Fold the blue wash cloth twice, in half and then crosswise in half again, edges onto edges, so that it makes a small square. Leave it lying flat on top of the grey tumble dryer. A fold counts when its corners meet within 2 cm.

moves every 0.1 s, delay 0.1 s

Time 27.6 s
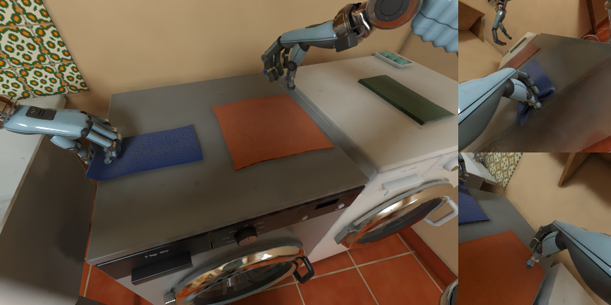C547 R533563370500600501436500577037t516562627i525616627m507616627r489617622l472619606e609532290 L421593332494600498405494471024t517424625i525384626m506383627r489387622l472384606e384548253

Lt500498498i499503500m500501500
Lt500496497i499505500m500502500
Lt500496498
hold
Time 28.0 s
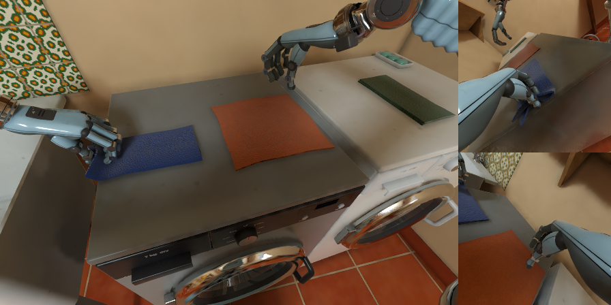C547 R533563370500600501436500577037t516562627i525616627m507616627r489617622l472619606e609532289 L421593332494600499405494471018t517420623i524386626m506384626r489388622l472384606e384548253

hold
hold
hold
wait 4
L503492500499501502500e501492505
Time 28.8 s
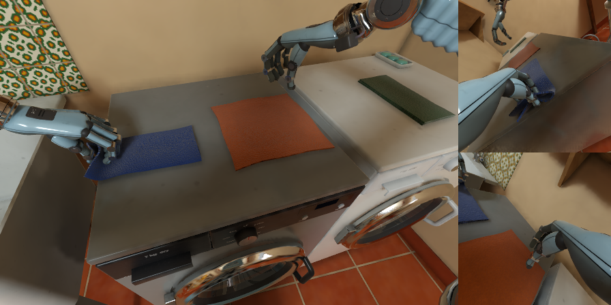C547 R533563370500600501436500577037t516562627i525616627m507616627r489617622l472619606e609532289 L421593332494600499405494471016t517419623i524387626m506385626r489388622l472384606e384548253

L508482501498502502500e502486508
L515475503498503503500m500501500r500501500
L521472506498502506500t500499500i500501500
L531471509498501508500
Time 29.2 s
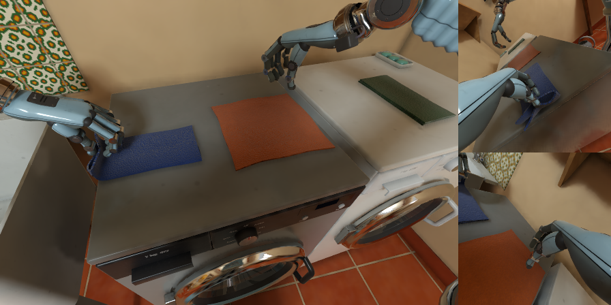C547 R533563370500600500436500577037t516562627i525616627m507616627r489617622l472619606e609532289 L426585333489599497404489474015t517419623i524389626m506385627r489388622l472384606e385543255

L537473510498501509500t499509504i501504501m500504501r500504500l500505500
R500500500 L525484506498500507500m500504501r500505500
Lt500507503i501504501m500505501r500505500l500505500
L499500499i500505500m500505500r500505500l501505500
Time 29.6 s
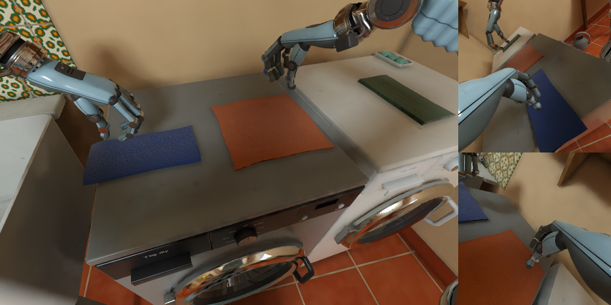C547 R533563370500600500436500577037t516562627i525616627m507616627r489617622l472619606e609532289 L437576336478597493406477475018t516426626i525393627m506389627r489392622l472388606e390536264

R499499499 Li500505500m500505500r500505500l501505500
Li500505500m500505500r500505500l500505500
Li500505500m500505500r500505500l500505500
R499500500 Lt500499500i500505500m500505500r500505500l500505500
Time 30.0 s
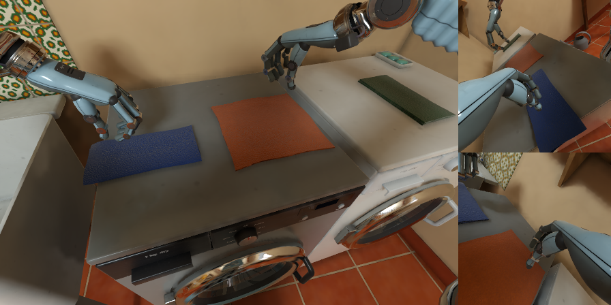C547 R533563370500600500436500577037t516562627i525616627m507616627r489617622l472619606e609532289 L437576336479597494406478475011t517425627i525399627m506395627r489398622l472395606e390536264

Lt500495499i500505500m500505500r500505500l500505500
Li500505500m500505500r500505500l500505500
Lt500501500i500504500m500505500l500505500
Lm500505500l500503500
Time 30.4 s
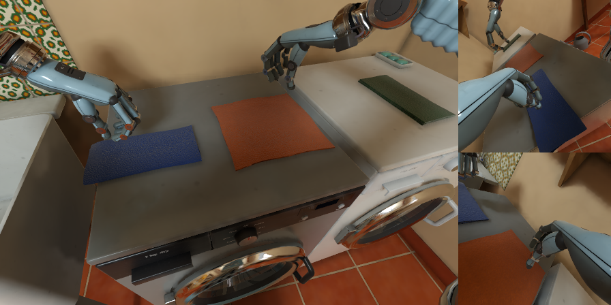C547 R533563370500600500436500577037t516562627i525616627m507616627r489617622l472619606e609533290 L437576336479597494406478475001t517421626i525405627m506402627r489405622l472401606e390536264

Lt500501500i500495500m500497500r500494500l500496500
L493502497501500497500t500505501i501482500m500485500r500488501l500487501
L483505494502500493500t500516501i501472500m500474500r500472500l500480501
L475508493503500489500t500519501i499478500
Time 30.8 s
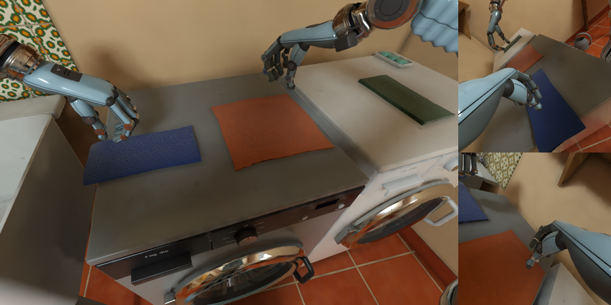C547 R533563370500600500436500577037t516562627i525616627m507616627r489617622l472619606e609533289 L435577335482598495405481475016t516427627i526394628m506394628r489396623l472394607e389537263

R500499499 L471510492504500487500t500514500m500488500r500486500l501486499
L471511491504499487500r500496500l500490499
L471511491504499487500
L474513492504500486500
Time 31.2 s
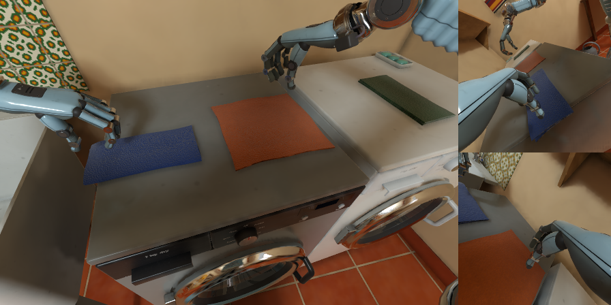C547 R533563370500600500436500577037t516562627i525616627m507616627r489617622l472619606e609532289 L424581332501600501404501473050t516444628i524377628m506378628r489377623l472376607e385544254

R500500500 L478515493504500486500
L485518495504500486500
L493520498504500485500e504520500
L498521499503500485500
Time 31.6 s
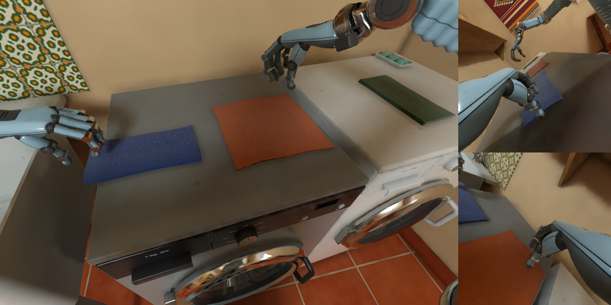C547 R533563370500600501436500577037t516562627i525616627m507616627r489617622l472619606e609532289 L416588330523597507407525474050t516444628i524377628m506378628r489377623l472374606e384553250

L499521500503500487500
L499519499502500491500
L500515499501500495500
L500509500
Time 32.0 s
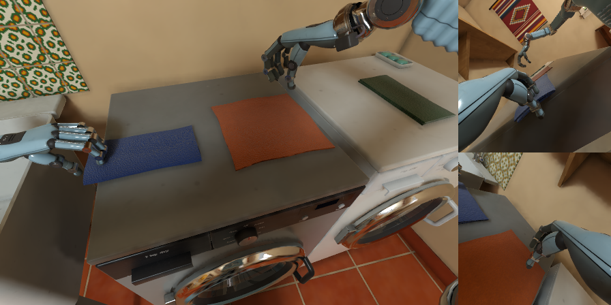C547 R533563370500600500436500577037t516562627i525616627m507616627r489617622l472619606e609532289 L417596330540591511412542476050t516444628i524377628m506377628r489377623l472374606e387562252

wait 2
Li501501500
hold
L501503500t500489499i500512500m500512500r500512500l500512500
L502502500499500502500
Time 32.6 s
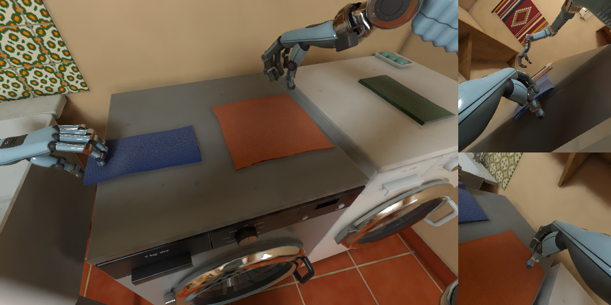C547 R533563370500600501436500577037t516562627i525616627m507616627r489617622l472619606e609532290 L416597330542590512413543476051t516444628i525377627m506377627r489377623l472374606e388563253

L503501501499500504500t500494499i500507500m500503500r500505500l500504500
L502502500498500506500i500502500m500501500r500502500l500502500
L503501500497500508500t500497499m500505500r500502500l500502500
R500500500 L505500501497500511500i500501500m500505500
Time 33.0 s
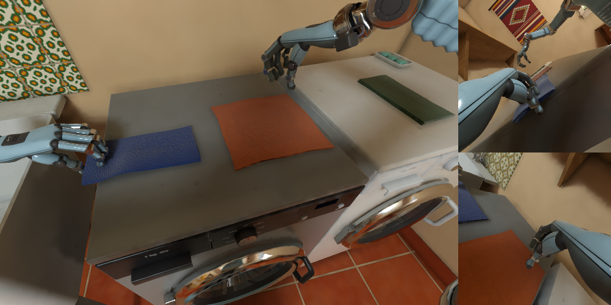C547 R533563370500600501436500577037t516562627i525616627m507616627r489617622l472619606e609532290 L417596331539592511412540476036t516436627i525384627m507384627r489386623l472383607e387562252

L505499501496500514500t500497500m500505501
L505499501496500515500i500501500m500500501r500502500l500502500
R499500500 L505499501496500515500t500497499i500503500m500501500
L505499501495500515500t500493499i499505500m500502500r500502499l500502500
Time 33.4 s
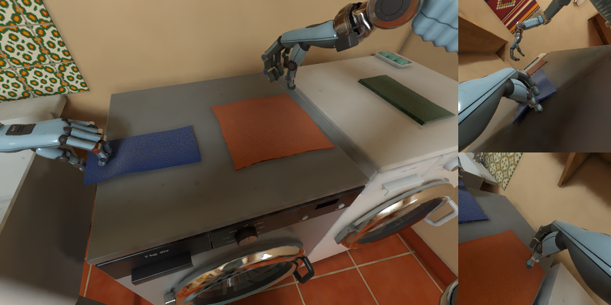C547 R533563370500600501436500577037t516562627i525616627m507616627r489617622l472619606e609532289 L419595331522597507406523474029t516432626i525386627m507387627r489389623l472387606e385557251

L504500501496500513500t500493499i499505500
L502501500497500510500r500501500
L500501500498500507500t500496500i500504500m500502500r500501500l500501500
L500502500
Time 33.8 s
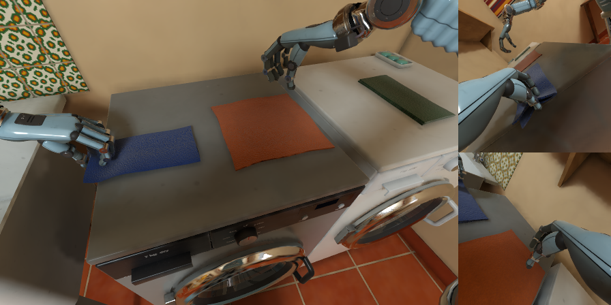C547 R533563370500600500436500577037t516562627i525616627m507616627r489617622l472619606e609532290 L420593331505600502404505474022t516427626i524388627m507388627r489391622l472389606e384551252

Lr500501500l500501500
L499503499t500498501r500501500l500501500
Lt500499501i500501500
Lt500500501
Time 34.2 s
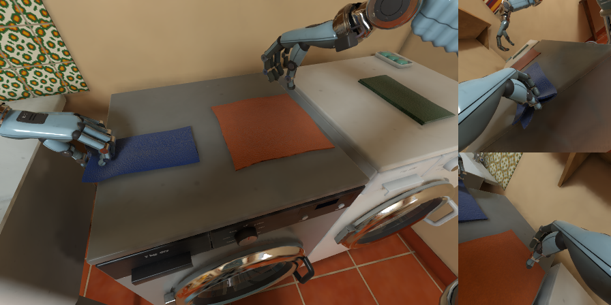C547 R533563370500600501436500577037t516562627i525616627m507616627r489617622l472619606e609532290 L420593331502600501404503474021t516426627i525389627m507388627r489392622l472390606e384551252

Lr500501500
Lt500498500i500504501m500505501r500504500l501504500
Lt500497498r500505500l501505500
L500502499t500495497i500505500m500505500e499496499
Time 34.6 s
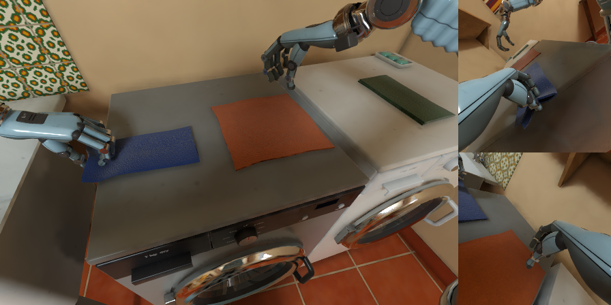C547 R533563370500600501436500577037t516562627i525616627m507616627r489617622l472619606e609532290 L420593331502600501404503474022t516428628i525390627m507389627r489394622l472391606e384551252

R500500500 L500501499t501491496i500507499m500506499r500503500l500503500
L501499500t501490497i499508499m500507499
L502499500
L502499500
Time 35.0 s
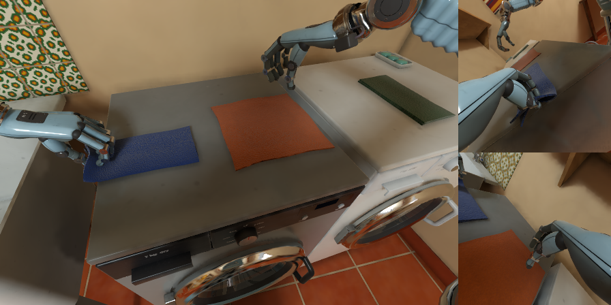C547 R533563370500600501436500577037t516562627i525616627m507616627r489617622l472619606e609533290 L420593331502600501404502474010t517421625i525396627m507393627r489399622l473396606e384549252

L502498500
L502499501r500501500l500501500
L502500501t500496498
L502500500
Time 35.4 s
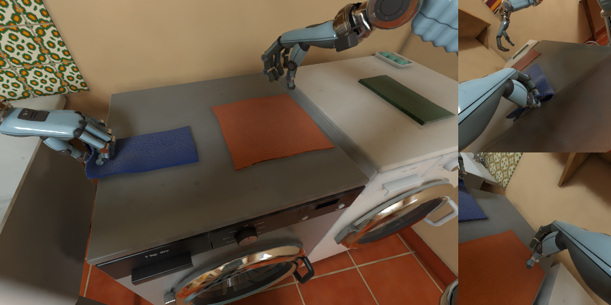C547 R533563370500600500436500577037t516562627i525616627m507616627r489617622l472619606e609532289 L421592331502600501404502474007t517419625i524397627m507395627r489399622l473396606e384549252

Lt500496499
hold
hold
Li500503499m500503499
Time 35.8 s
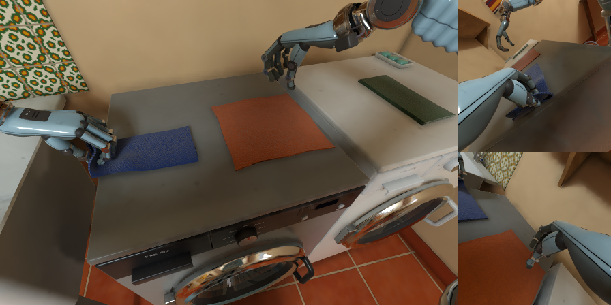C547 R533563370500600500436500577037t516562627i525616627m507616627r489617622l472619606e609532289 L422592332502600501404502474005t517418625i524397627m507395627r489400622l473397606e384549252

hold
L500499500l500501500
L501493501499500502500r500501500
L503484502499500504500
L508479502499500505500
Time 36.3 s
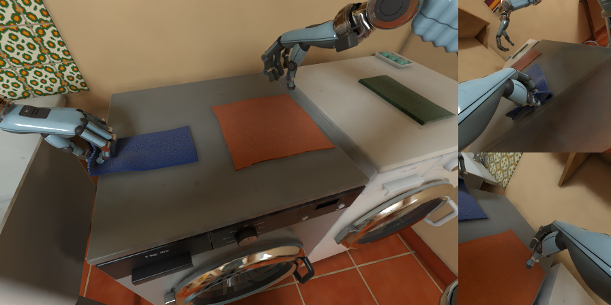C547 R533563370500600500436500577037t516562627i525616627m507616627r489617622l472619606e609532289 L422589332499600500404499474005t517418625i524397627m507395627r489400622l472398607e384547253

L513477504498500506500
L521476507498500508500
L531474509497500510500
L537475509497500512500m499503499
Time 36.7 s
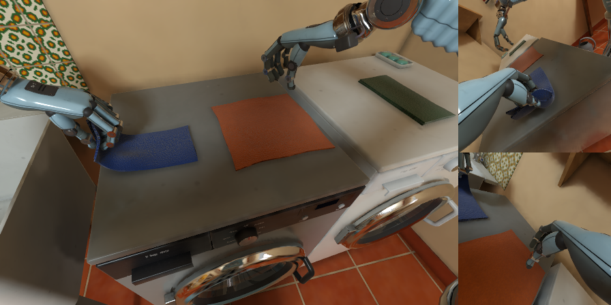C547 R533563370500600500436500577037t516562627i525616627m507616627r489617622l472619606e609532289 L429580334489599497404488474005t517418625i524398627m507395627r489400622l472398607e386542257

L539478510497500513500e518476527
L541485511497500514500e524476532
L542493511496500515500e529480533
L541501510496500516500
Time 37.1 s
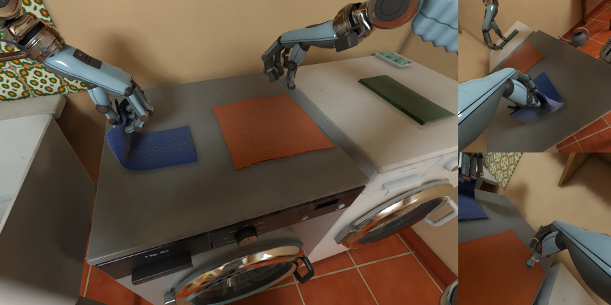C547 R533563370500600500436500577037t516562627i525616627m507616627r489617622l472619606e609532289 L445572339468594491409467475005t517418625i524398626m506396627r489401622l472398607e394532269

L539507510496500516500
L535512509496501515500
L529515508497501513500
L524517506497500512500
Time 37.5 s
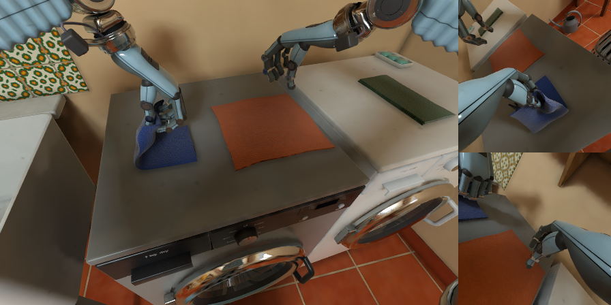C547 R533563370500600500436500577037t516562627i525616627m507616627r489617622l472619606e609532289 L460575342447583485419445479005t517419625i524398626m506396627r489401622l472398607e410527283

L520519505497500511500
L518519504498500510500
L515517503499500509500
L509509502
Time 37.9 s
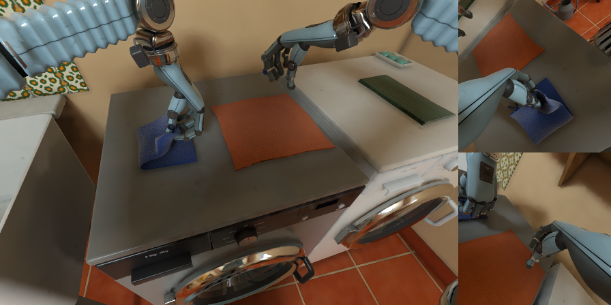C547 R533563370500600500436500577037t516562627i525616627m507616627r489617622l472619606e609532289 L468583344434573481430431481005t517419625i524398626m506396627r489401622l472398607e424527291

L503503501500501501500
hold
L499500499500500500500
hold
hold
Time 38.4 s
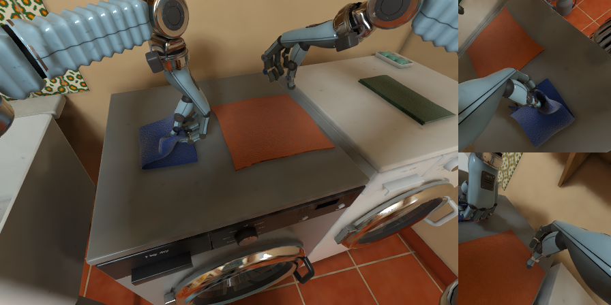C547 R533563370500600500436500577037t516562627i525616627m507616627r489617622l472619606e609532289 L469584345432571482432429482005t517419625i524398626m506396627r489401622l472398607e428528293

hold
Lt500501500i500499500m500499500r500497500l500497500
Lt500509502i500492501m501492501r500489501l500489500
Lt500518502i501485501m501487501r500483500l500485501
Lt500515502i501486501m500488501l500487499
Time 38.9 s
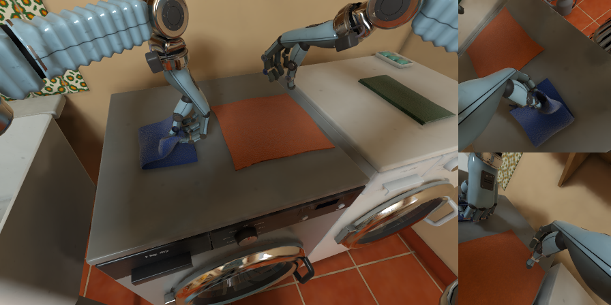C547 R533563370500600500436500577037t516562627i525616627m507616627r489617622l472619606e609532289 L469584345432571482432429482021t517427627i525390627m507389628r489390623l472387607e428528293

Lm500493500r500491499l500491499
Lt500505500
Lt499506499
Lt500502499
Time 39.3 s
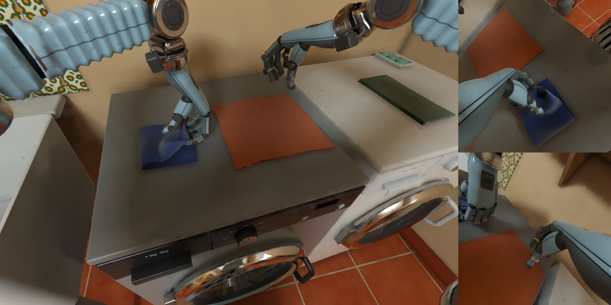C547 R533563370500600500436500577037t516562627i525616627m507616627r489617622l472619606e609532289 L469584345432571482432429482041t516440628i525382627m507382628r489381622l472379606e428528293

hold
L501499500
L507497501500500498500
L515494503501500496500
L519489504502500493500e505495501
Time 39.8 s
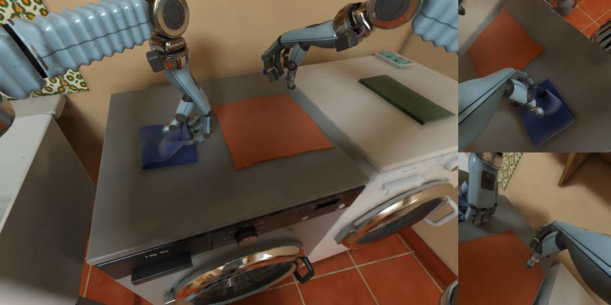C547 R533563370500600500436500577037t516562627i525616627m507616627r489617622l472619606e609532289 L471584345432571481431430482042t516441628i525382627m507382628r489381622l472379606e429528293

L518483504503500489500
L512478504504500486500
L505477503505500484500
L493479502505501483500
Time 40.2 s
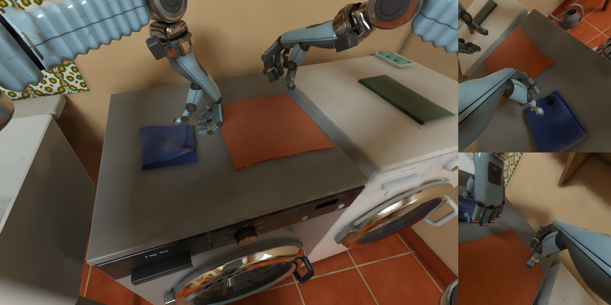C547 R533563370500600500436500577037t516562627i525616627m507616627r489617622l472619606e609533289 L479576348447583486420445479042t516440628i525382627m507382628r489381622l472379606e426527292

L480483502504501482500
L468488502504501482500
L459493502504502483500
L455499501504502485500e468515479
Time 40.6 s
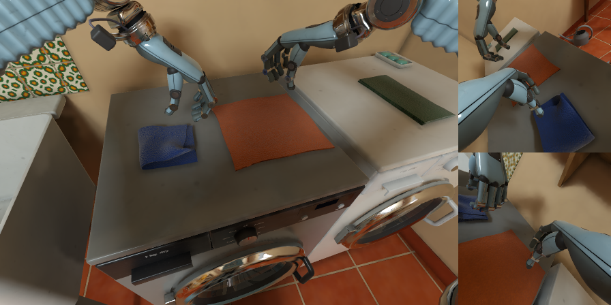C547 R533563370500600500436500577037t516562627i525616627m507616627r489617622l472619606e609533289 L470570349470595493408470477042t516440628i525382627m507382628r489381622l472379606e410533284

L455504500503501488500
L456508498502500490500
L457511497501500492500
L457511497501500493500
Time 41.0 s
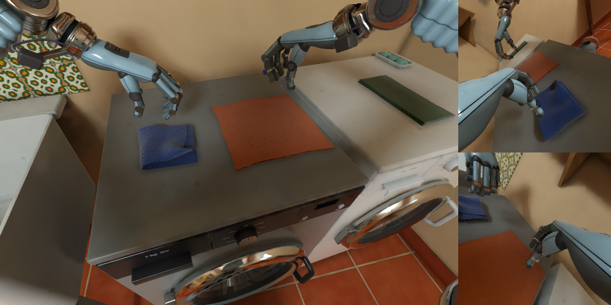C547 R533563370500600500436500577037t516562627i525616627m507616627r489617622l472619606e609533289 L454572349487599498403487478042t516440628i525382627m507382628r489381622l472379606e402538278

L459511497501500493500
L465509497501500494500
L474507498501500496500
L485504499501500498500
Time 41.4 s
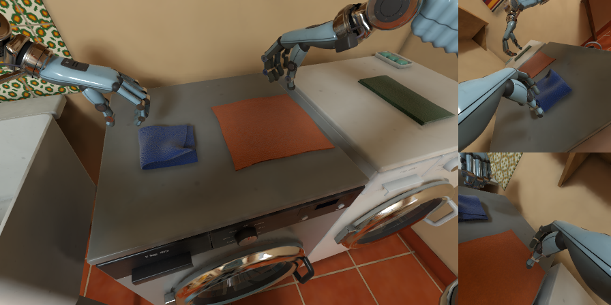C547 R533563370500600500436500577037t516562627i525616627m507616627r489617622l472619606e609533289 L437577348498600500403498478042t516440628i525382627m507382628r489381622l472379606e397544272

hold
hold
hold
hold
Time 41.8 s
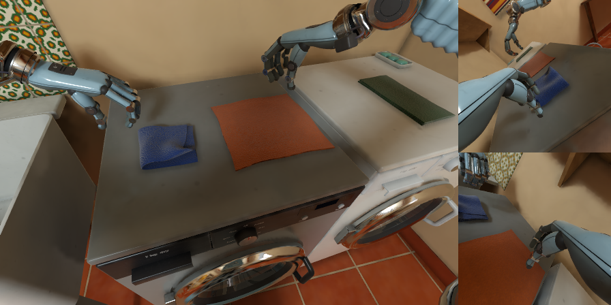C547 R533563370500600500436500577037t516562627i525616627m507616627r489617622l472619606e609533289 L433578348500600501403500478042t516440628i525382627m507382628r489381622l472379606e397544272

L511501496
L523501492499500501500e494501493
L531501488e493501492
L536501486500500501500e494502493
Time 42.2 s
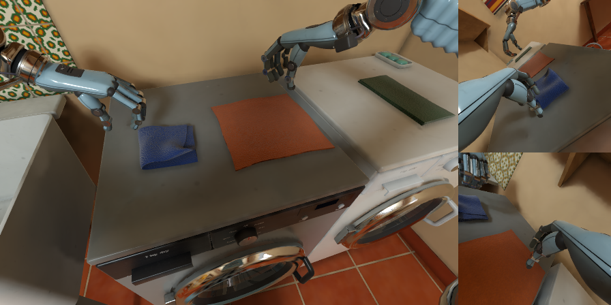C547 R533563370500600500436500577037t516562627i525616627m507616627r489617622l472619606e609533289 L438578347499600500403499477042t516440628i525382627m507382628r489381622l472379606e396545270

L537502486500500501500
L537502486
L538504486499500500500
L536506486
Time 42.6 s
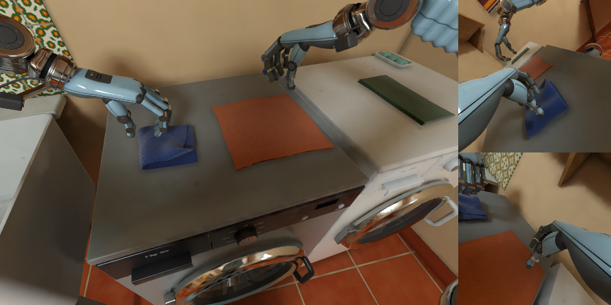C547 R533563370500600500436500577037t516562627i525616627m507616627r489617622l472619606e609533289 L454579341497600499403497477042t516440628i525382627m507382628r489381622l472379606e394546268

L527513490500500500500
L518518494
L510519496
L505516497e500506499
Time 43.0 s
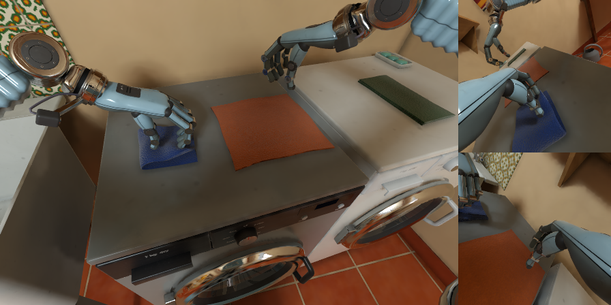C547 R533563370500600500436500577037t516562627i525616627m507616627r489617622l472619606e609533289 L466584336496600499403496477042t516440628i525382627m507382628r489381622l472379606e395549268

L502514498
L501512498
L500507498t500501500i499501500r500503500l500503500
Lt500498500i499503500m500501500r500506500l500506500
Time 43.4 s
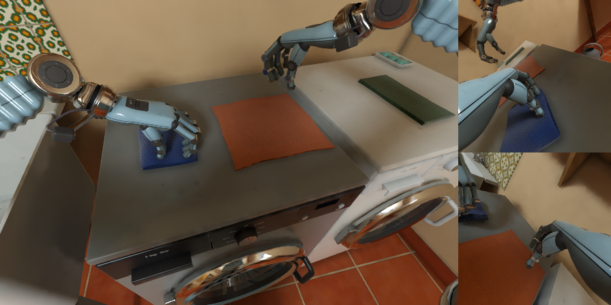C547 R533563370500600500436500577037t516562627i525616627m507616627r489617622l472619606e609532289 L467591335497600499403497477042t516440628i525382627m507382627r489381622l472379606e395552268

L500502499t500495500i499505500m500502500
Lt501494500m500503500
Lt501495499r500502500l500502500
Lt500493498i500507499m500507500r500507500l500507500
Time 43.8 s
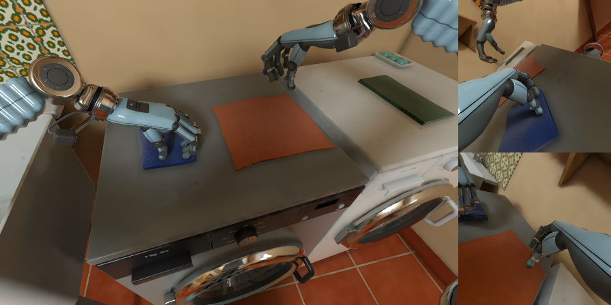C547 R533563370500600500436500577037t516562627i525616627m507616627r489617622l472619606e609532289 L468591335497600499403497477035t516436628i524386627m507384627r489387622l472384606e394552268

Lt500495498i500506499r500507500l500507500
Lt500497499r500506500
Li500501500l500503500
Lt500501500r500502500
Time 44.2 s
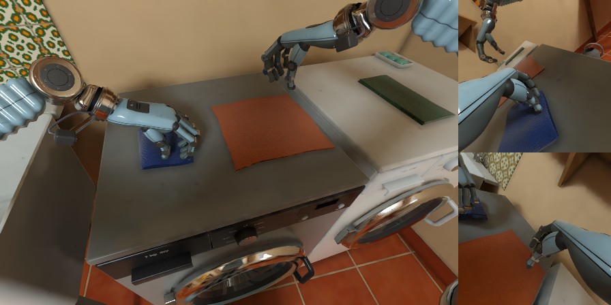C547 R533563370500600500436500577037t516562627i525616627m507616627r489617622l472619606e609532289 L468591335497600499403497477024t516431626i524392627m507389627r489394622l472391606e394552268

L499495500
L499485500
L498475499
L497468498t500507501i501492501m500493501r500488500l500488500
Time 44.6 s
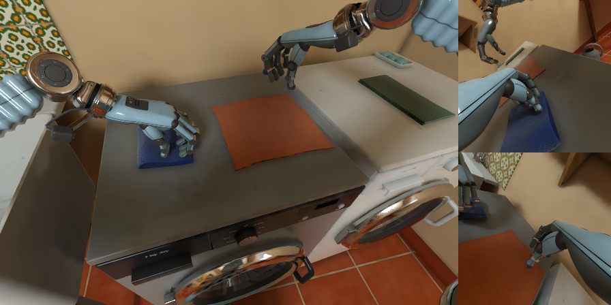C547 R533563370500600500436500577037t516562627i525616627m507616627r489617622l472619606e609532289 L468588335497600499403497477024t516432626i524392627m507391627r489396622l472393606e394551268

L495469498t500508501i501490500m500491500r500488501
L495479499i500492500r500488500l500489500
L498491500t499508500m500497500l500495500
Lt500500499
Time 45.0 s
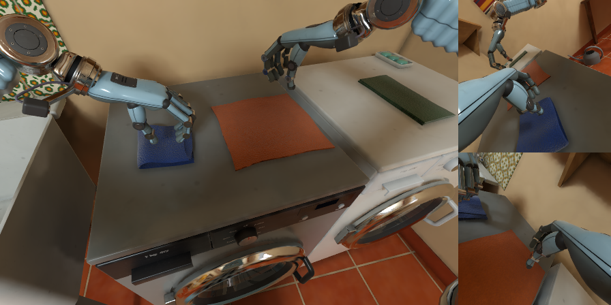C547 R533563370500600500436500577037t516562627i525616627m507616627r489617622l472619606e609532289 L466577335497600499403497477039t516439629i525383627m507383627r489384623l472381606e394545268

Lt500498498
hold
L496498498500499500500t500512500i500487501m500488500r500488500l501489500
L486493496500495500500t500515500i500485500m500485500r500485500l500484500
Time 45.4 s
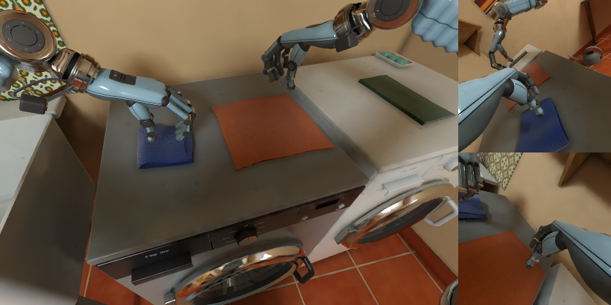C547 R533563370500600500436500577037t516562627i525616627m507616627r489617622l472619606e609532289 L466576335497600499403497477041t516440627i524382627m507382627r489381622l472379607e394545268

L474488492500491500500
L464484489500488500500l500495499
L460481488500486500500
L458481488499485501500
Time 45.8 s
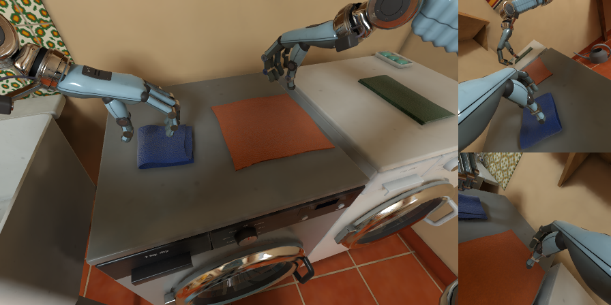C547 R533563370500600500436500577037t516562627i525616627m507616627r489617622l472619606e609532289 L456572332497600499406497466070t516454628i525368627m507367627r489366622l472363606e387542259

L458481488499486501500e484481465
L458481487499486501500e486479463
L458480488500486500500
L460482488500486500500
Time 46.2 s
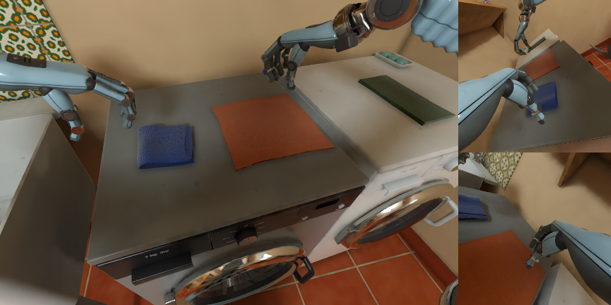C547 R533563370500600500436500577037t516562627i525616627m507616627r489617622l472619606e609533289 L437563327496600497416496446070t516454628i525367627m507367627r489366622l472363606e380535244

L464484490499488501500
L472488492499491501500
L482492495499494501500
L492496497500497500500
